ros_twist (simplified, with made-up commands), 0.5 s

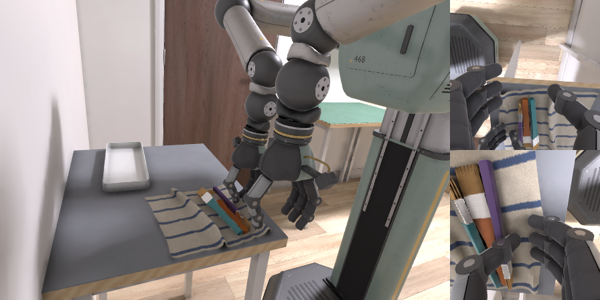R 459 -14 26, 10 2 -99, -99 -6 -10, 9, tips 0 -14 145, 23 12 147, 0 12 146, -23 13 147. L 490 178 102, 0 0 -100, 100 1 0, 55, tips 0 37 145, 23 -36 146, 0 -36 146, -23 -36 146. Base. Camera 754 513 380, -38 -85 -36, -92 38 9

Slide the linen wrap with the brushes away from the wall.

right_twist: {linear: {x: -0.003, y: -0.001, z: -0.011}, angular: {x: 0.00, y: 0.00, z: 0.00}}
right_gripper: {position: 0.014}
right_thumb: {thumb_x: 0.000, thumb_y: -0.007, thumb_z: -0.001}
right_index: {index_x: 0.000, index_y: 0.005, index_z: 0.000}
right_middle: {middle_x: 0.000, middle_y: 0.006, middle_z: 0.000}
right_ring: {ring_x: 0.000, ring_y: 0.008, ring_z: 0.001}
left_twist: {linear: {x: 0.000, y: 0.000, z: 0.000}, angular: {x: 0.00, y: 0.00, z: 0.00}}
left_gripper: {position: 0.056}
left_thumb: {thumb_x: 0.000, thumb_y: 0.000, thumb_z: 0.000}
left_index: {index_x: 0.000, index_y: 0.000, index_z: 0.000}
left_middle: {middle_x: 0.000, middle_y: 0.000, middle_z: 0.000}
left_ring: {ring_x: 0.000, ring_y: 0.000, ring_z: 0.000}
cmd_vel: {linear: {x: 0.000, y: 0.000}, angular: {z: 0.000}}
